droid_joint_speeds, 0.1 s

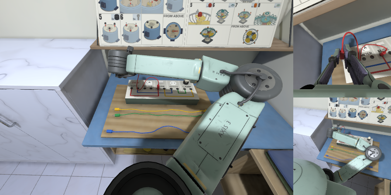R joints 52 108 -77 128 -121 78 101, 770 105 1014, 81 3 -59, -16 -95 -26, 12. Torso joints 616. Base. Camera 237 2 1347, 70 2 -72, 2 -100 0

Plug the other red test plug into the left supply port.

[-0.32, -0.13, -0.30, 0.18, -0.92, 0.68, 0.19, 1.00, -0.009, 0.000, 0.000, 0.00]
